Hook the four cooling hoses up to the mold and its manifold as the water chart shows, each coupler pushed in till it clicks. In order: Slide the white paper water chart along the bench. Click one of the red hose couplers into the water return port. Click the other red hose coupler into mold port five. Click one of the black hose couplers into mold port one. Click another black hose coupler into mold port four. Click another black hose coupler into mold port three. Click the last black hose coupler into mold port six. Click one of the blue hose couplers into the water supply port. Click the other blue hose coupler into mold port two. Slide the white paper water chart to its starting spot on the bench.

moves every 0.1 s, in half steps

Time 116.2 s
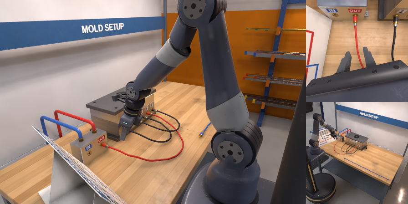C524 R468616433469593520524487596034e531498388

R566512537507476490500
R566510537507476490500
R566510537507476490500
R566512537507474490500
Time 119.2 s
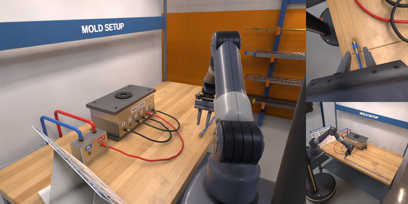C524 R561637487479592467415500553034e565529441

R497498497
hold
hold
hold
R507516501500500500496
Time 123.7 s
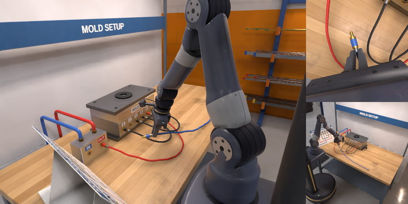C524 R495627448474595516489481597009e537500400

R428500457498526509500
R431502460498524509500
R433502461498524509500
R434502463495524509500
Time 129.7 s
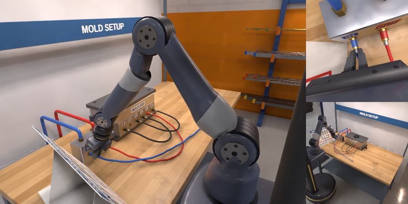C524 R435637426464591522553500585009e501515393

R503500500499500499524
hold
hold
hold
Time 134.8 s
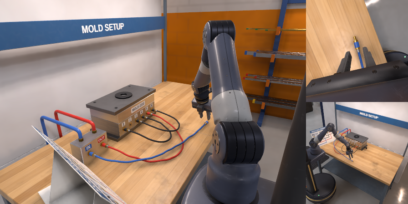C524 R570637509524592531579500438033e556520434

R498516496
R497530495
R497540495
R498540496
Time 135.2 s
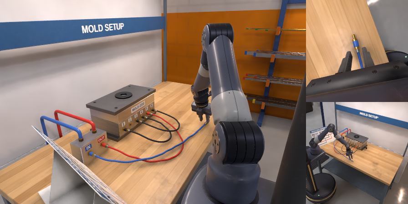C524 R570642508524592531579500438029e556523437

R500530497
R500520497
hold
hold
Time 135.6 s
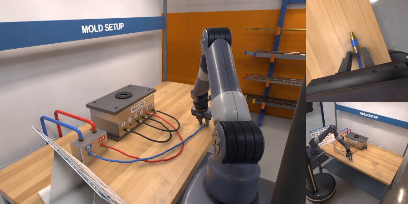C524 R570648508524592531579500438029e556526439

hold
R500500500500500500470
hold
hold
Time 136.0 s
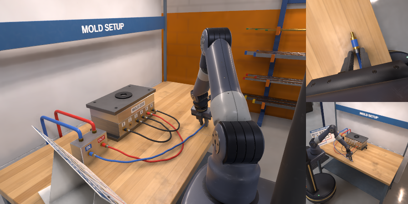C524 R569648508524592531579500438020e556526440

hold
hold
hold
R500494497
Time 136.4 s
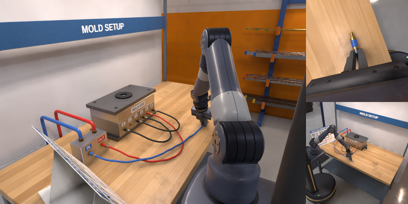C524 R569648508524592530579500438010e556526440

R500486497
R500476500
R500466500
R500468500
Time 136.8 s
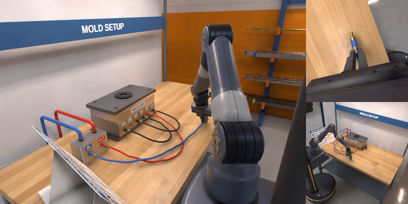C524 R569642508524592531579500438010e556523437

R500484497
hold
hold
R490482493499492501500
R478466486497484503500
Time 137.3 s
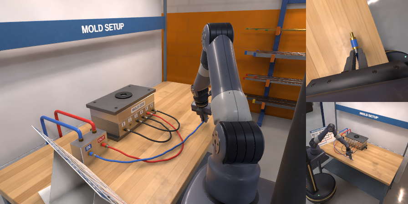C524 R569641508524592530579500439010e555521435

R462462474497476503500
R451466467497468503500
R444472463496462504500
R441482461496462504500
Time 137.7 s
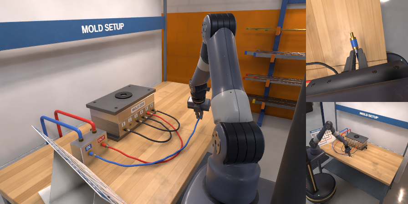C524 R561633503516593533590500456010e553514427

R438490461497462503500
R437494462497464503500
R437496462497464500500
R436496464497462500500
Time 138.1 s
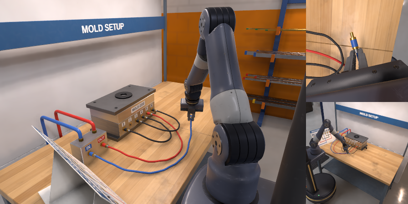C524 R545631493504594534599501487010e549510422

R436496464499462501500
R434494465499462501500
R434494465500464500500
R433494467500464500500
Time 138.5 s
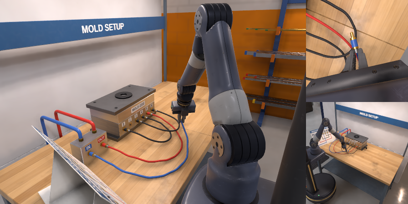C524 R531631486495594533599500515010e545507417

R433494470500464500500
R432494471500462500500
R431494476501462501500
R428494479500462503500
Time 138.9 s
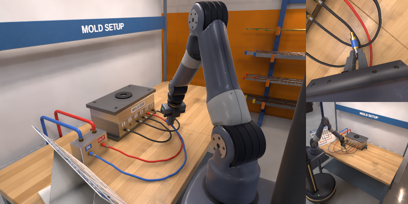C524 R516629480486594531591500542010e540506414

R428498484501464501500
R423500490501464501500
R419504497501462501500
R421508502502462504500
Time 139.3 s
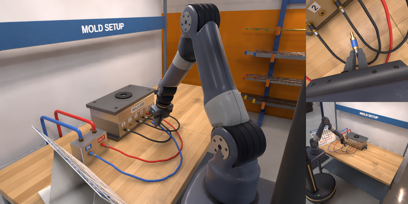C524 R501629478479594527578499563010e534508415

R424514504502466504500
R425516506502470504500
R435516506502476504500
R447516506502480504500
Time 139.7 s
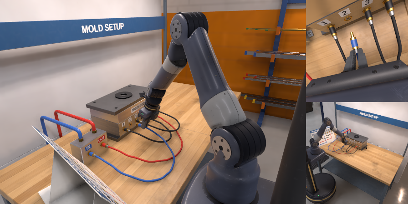C524 R484633479471593522560500580010e527513419

R461516505501486501500
R472514504501492501500
R487508502
hold
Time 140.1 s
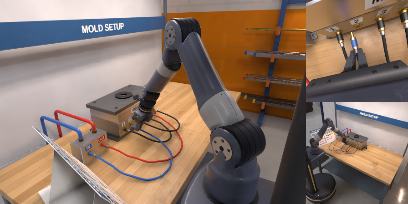C524 R476636480468592520553500585010e524517422

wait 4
R503498500
hold
hold
hold
R505500512500498500500
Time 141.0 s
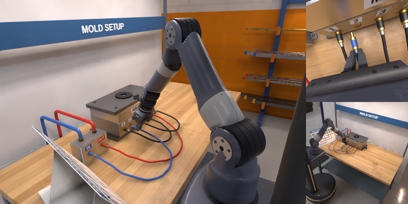C524 R476636480468592521553500585010e524517422

R507502522499496501500
R507502522
R505500518
R502500510
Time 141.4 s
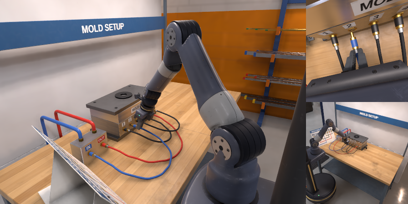C524 R477637485467592519551501586010e525519425

R497500506
R493498505
R493498505
R493498505501500501500
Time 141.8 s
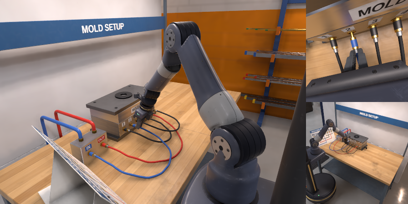C524 R476637486467592519551501586010e524520426

R492498503
hold
hold
hold
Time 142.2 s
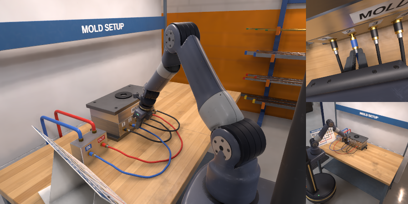C524 R476637487467592520552500586010e523520426

R492496506
R486496509503500503500
R481496512
R481494512504500504500
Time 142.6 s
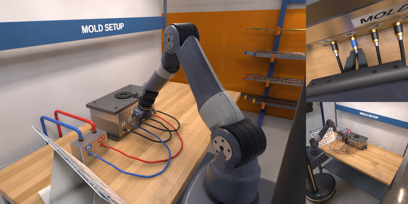C524 R474637487467592520552500586010e523521426

R478494513
R477494514
R482496511503500505500
hold
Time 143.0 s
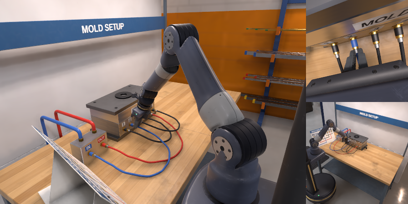C524 R473637488466592520552500586010e522522426

R489496506503500503500
R495498503501500501500
R500498500501500501500
R503500497500498500500
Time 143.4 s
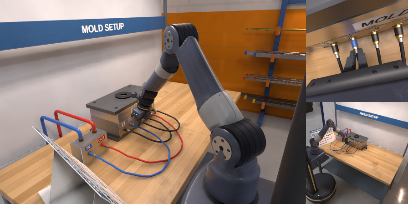C524 R473637488467592520552500586010e522521426

R504500496
hold
hold
R503498497
R501498499499500499524
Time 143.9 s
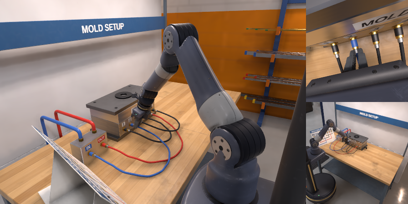C524 R473637488467592520551500586010e522521426

hold
R501500499500500500500
hold
hold
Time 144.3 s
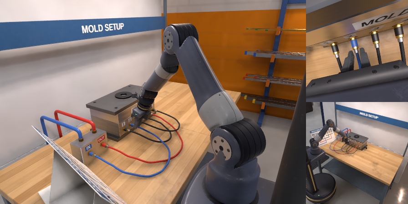C524 R473637488467592520551500586018e522521426

hold
hold
hold
R501496499
R501484499
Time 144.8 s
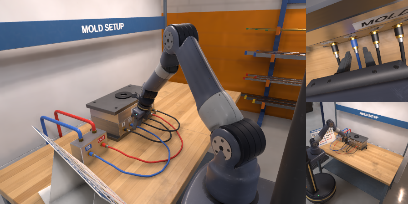C524 R473637488467592520551500586034e522521426

R500472500501500501500
R500462500502500504500
R500460500502500504500
R501466499502500504500
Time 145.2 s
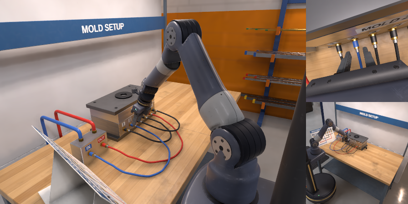C524 R473631488465591520551500586034e525518423

R501476499503500503500
R501488499
hold
hold
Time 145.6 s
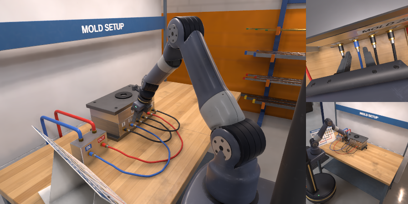C524 R473627488464591522551500586034e526516422

B500501500
B496509499
B490523497
B484534495
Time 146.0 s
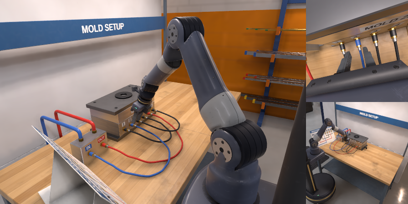C524 R473627485464591521552500586034e525516417

B483538495
B486532496
B492518497
hold
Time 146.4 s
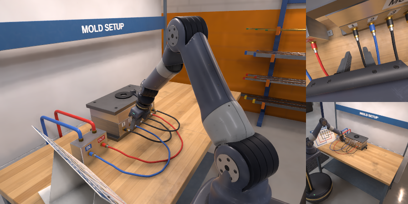C524 R473627470464591523553499585034e524516403

hold
hold
hold
hold
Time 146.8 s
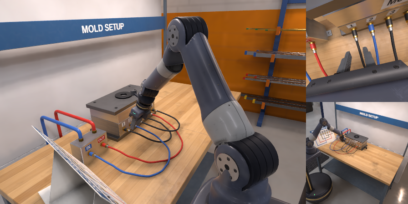C524 R473627471464591522553500585034e524516404

hold
R500498497500500500506
R494488482
R488478465501500498500
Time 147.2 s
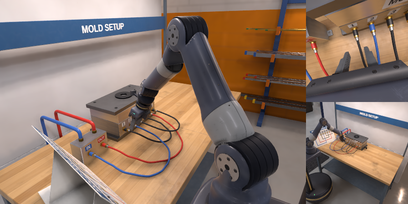C524 R473626470464591522553500585040e524515402

R481468449504502498500
R474460438504502498500
R469450426503502497500
R466446417503502497500
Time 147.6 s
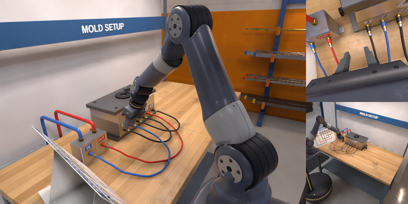C524 R467618457466591525554497584040e524508391

R465446415504502498500
R465446415504502498500
R466446417503502497500
R467446416503502497500
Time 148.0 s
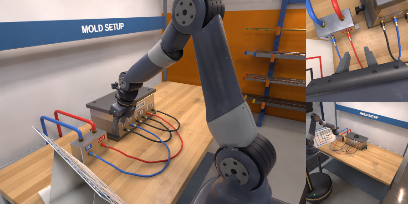C524 R459606438468590528555493583040e527501376

R466446417504502498500
R466446417504502498500
R465448415504502498500
R466448417504502498500
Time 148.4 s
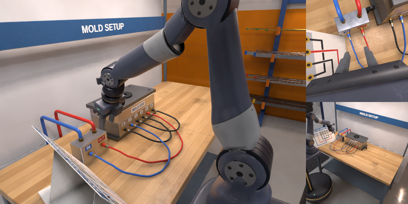C524 R451594420470590532556490582040e531497364

R464448416507502498500
R464448419508502497500
R464448416510504498500
R466448417511504496500
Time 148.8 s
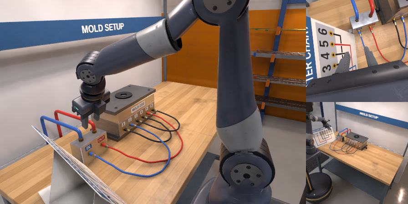C524 R444584403472589537558484580040e533495357

R466452417512504495500
R466456417515504495500
R465464415519504493500
R469474420522504493500
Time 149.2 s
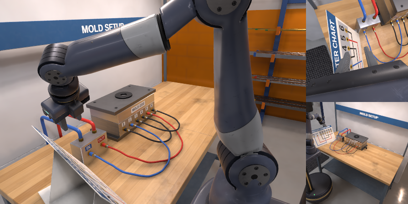C524 R435573382478584550560471575040e528496351

R473488427522506493500
R478500434523506491500
R483512446522504493500
R490518457519502493500
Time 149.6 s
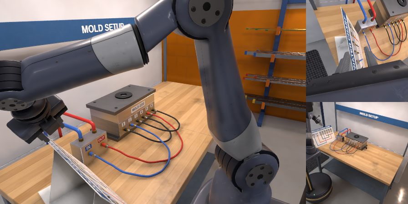C524 R430573367485575564561456566040e518500344

R497520473515502495500
R500518487510502498500
R502512494
hold
